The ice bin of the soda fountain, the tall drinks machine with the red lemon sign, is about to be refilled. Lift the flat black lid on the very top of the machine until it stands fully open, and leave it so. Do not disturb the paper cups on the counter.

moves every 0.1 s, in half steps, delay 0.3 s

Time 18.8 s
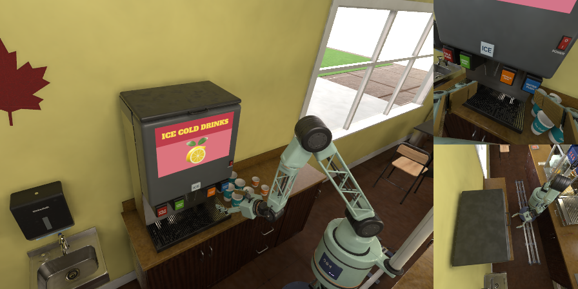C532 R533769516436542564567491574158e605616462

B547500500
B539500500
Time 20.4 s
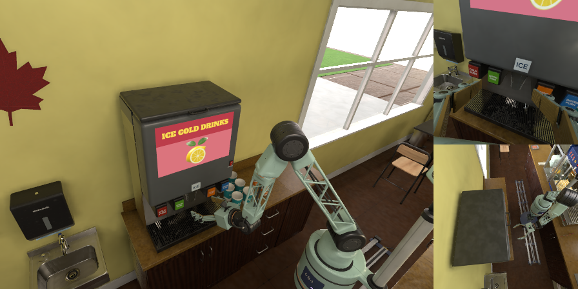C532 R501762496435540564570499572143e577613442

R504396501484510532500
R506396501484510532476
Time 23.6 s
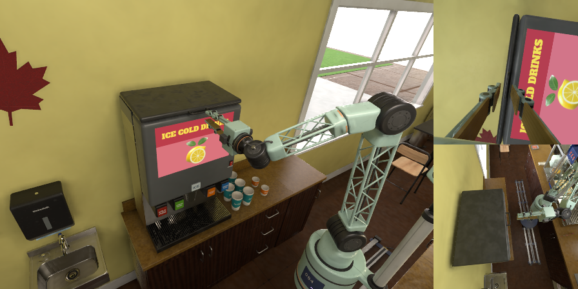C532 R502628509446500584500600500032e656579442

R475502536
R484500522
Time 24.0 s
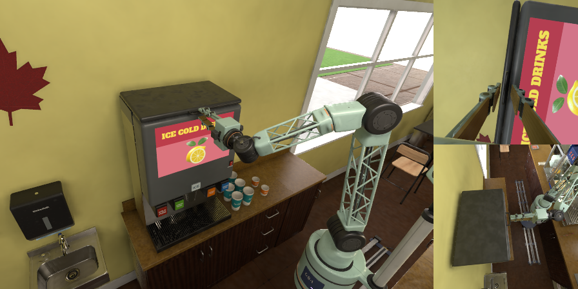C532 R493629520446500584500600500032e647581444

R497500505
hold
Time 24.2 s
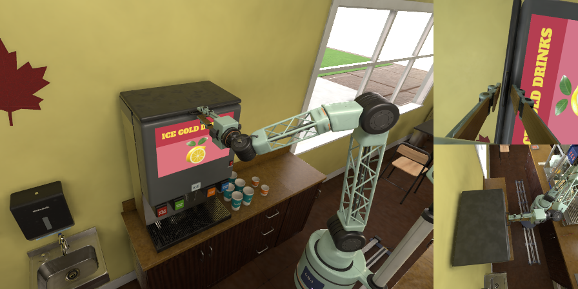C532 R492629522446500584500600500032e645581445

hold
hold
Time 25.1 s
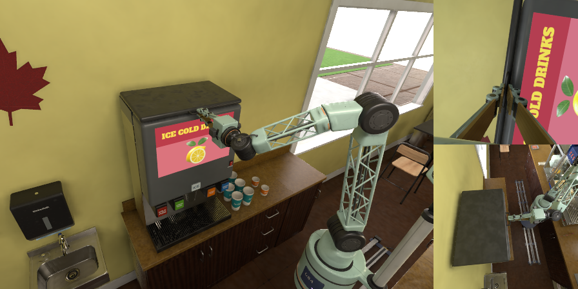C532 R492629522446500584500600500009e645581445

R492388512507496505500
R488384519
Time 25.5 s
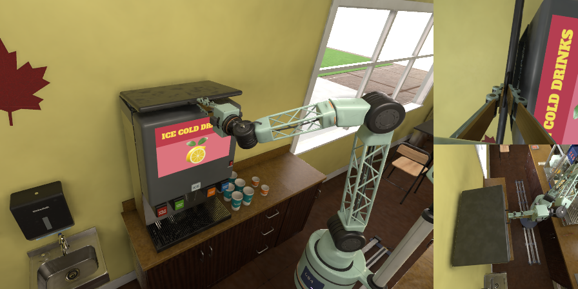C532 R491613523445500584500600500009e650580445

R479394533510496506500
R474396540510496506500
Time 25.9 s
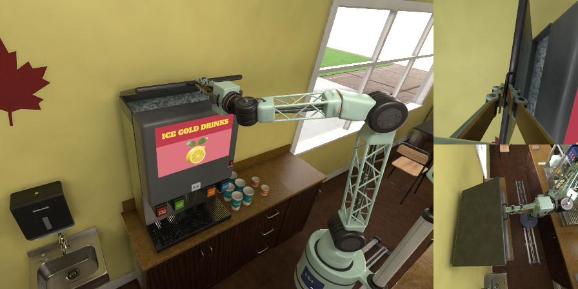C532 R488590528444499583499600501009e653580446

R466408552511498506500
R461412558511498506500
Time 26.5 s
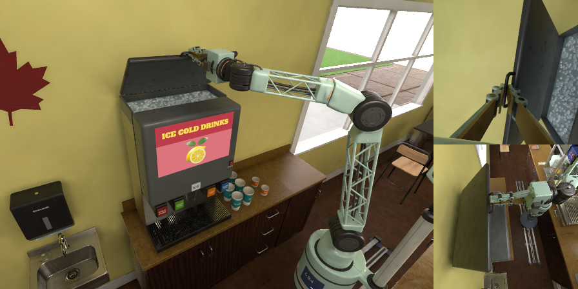C532 R478560544441496581497600503009e644581450

R449434577511498506500
R454444569511498506500
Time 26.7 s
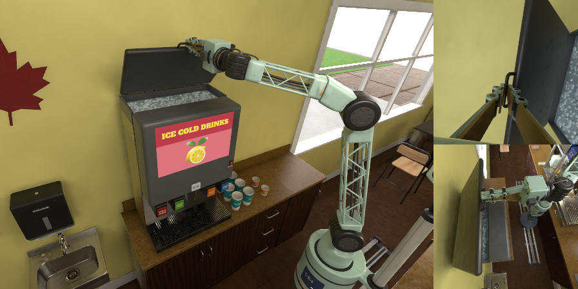C532 R474552551440495580497600504009e637583453

R458454562
R466466550511500504500
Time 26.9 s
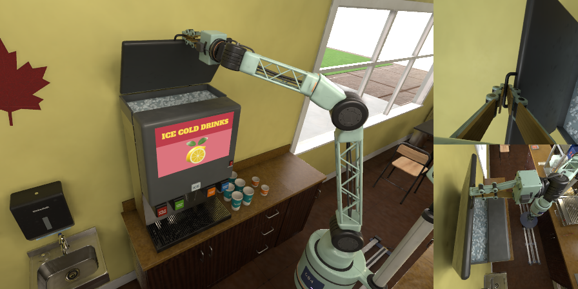C532 R470547556440494580496600505009e630586457

R474474539
R481482525
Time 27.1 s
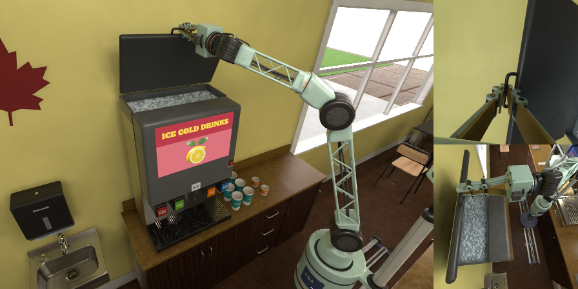C532 R465541564439493579495600506009e622589462

R487486517
R490490510
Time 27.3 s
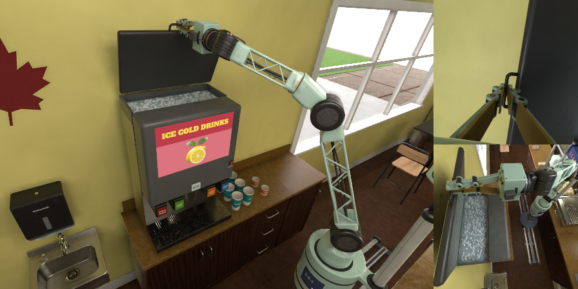C532 R461537570439490579494599508009e616592466

R493492508507498503500
R497494503
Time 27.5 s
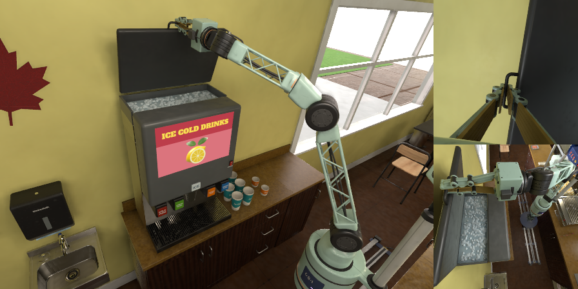C532 R460536573439490579494599508009e612594468

hold
hold
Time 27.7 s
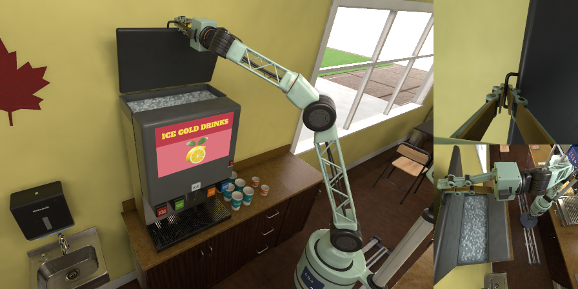C532 R459536574440488579493599509009e610595469

R496498501504498499511
R496496501
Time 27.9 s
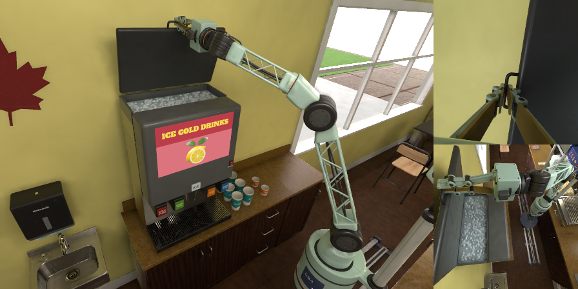C532 R459536574440487579493599510009e611595469

hold
R498498500502500500500
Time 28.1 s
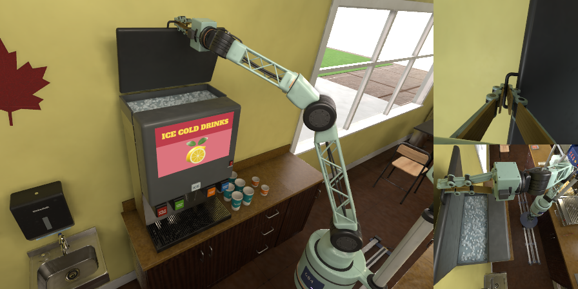C532 R459536574439488579493599510009e610595469

R502504498
R505504493
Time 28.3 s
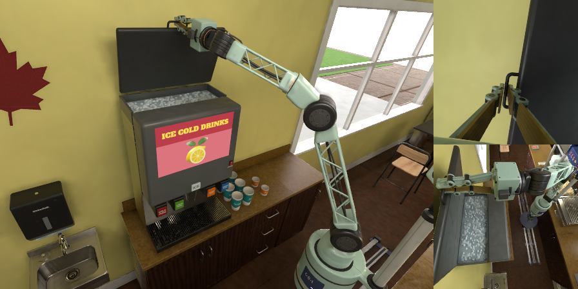C532 R459535574439487578493599510017e611595469

R514504481
R524506468
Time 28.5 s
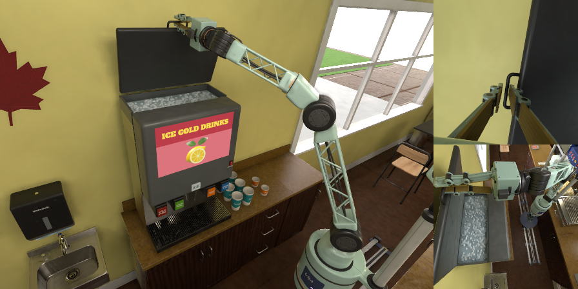C532 R459535574439487578493599511020e610595469

R538506451
R552508437498500498540
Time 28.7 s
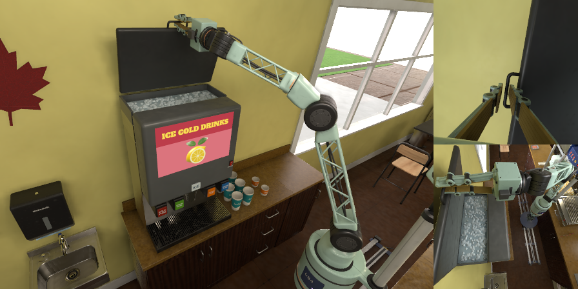C532 R459535573439487578493599511020e611594469

R560516426498500498540
R563522421498500498540
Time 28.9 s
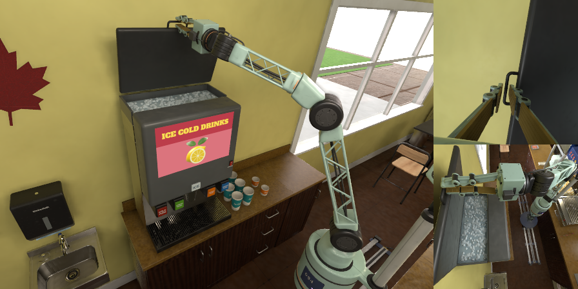C532 R462536569439486578492599512020e615592466

R561526423497500497539
R555528433
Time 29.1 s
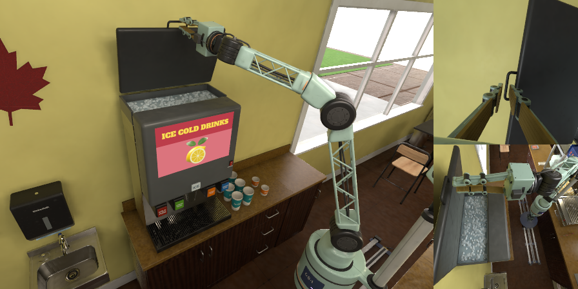C532 R466537564439486578492599512021e623588462

R542526450
R527522465
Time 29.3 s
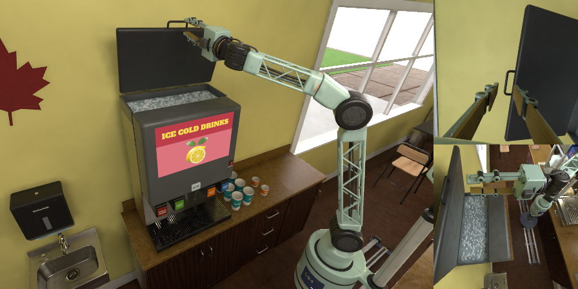C532 R474539553439485578492599513053e633585457

R511514485
hold
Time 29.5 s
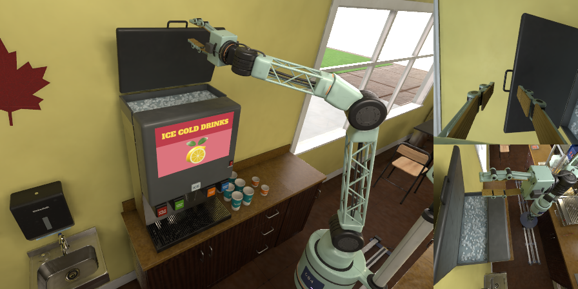C532 R479541548439485578492599513071e642582453

R498502502
hold
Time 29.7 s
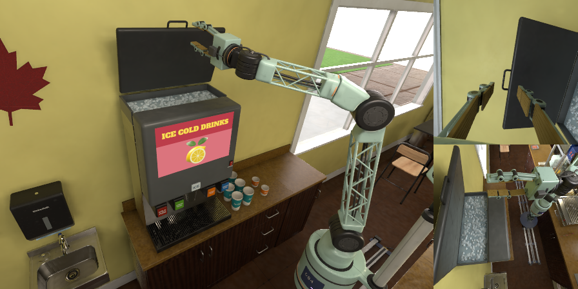C532 R483544543439486578492599512071e646581451

hold
hold
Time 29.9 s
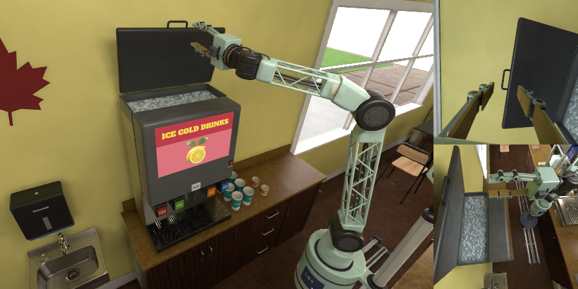C532 R483544543439487578493599511071e647581451

hold
hold
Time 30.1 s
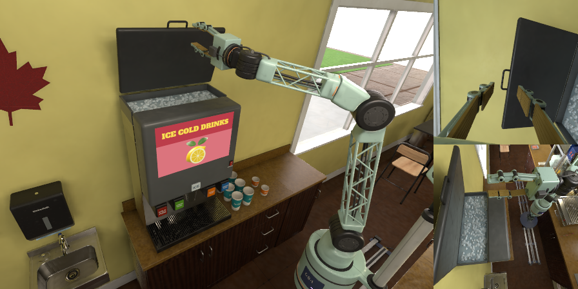C532 R483544543439487578493599511071e647581451

hold
R500500500
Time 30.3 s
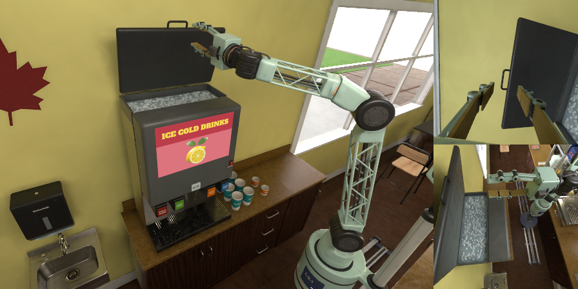C532 R483544543439487578493599511071e647581451

hold
hold
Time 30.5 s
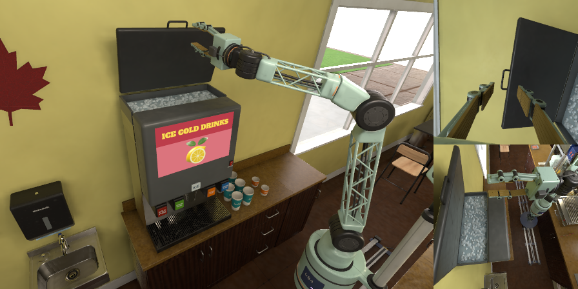C532 R483544543439487578493599511071e647581451

hold
hold
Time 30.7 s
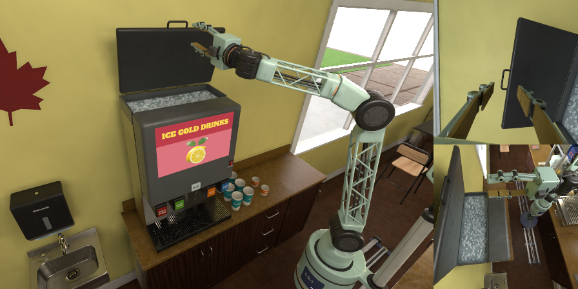C532 R483544543439487578493599511071e647581451

hold
hold
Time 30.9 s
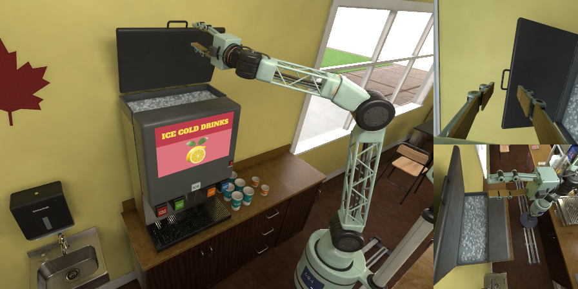C532 R483544543439487578493599511071e647581451

done
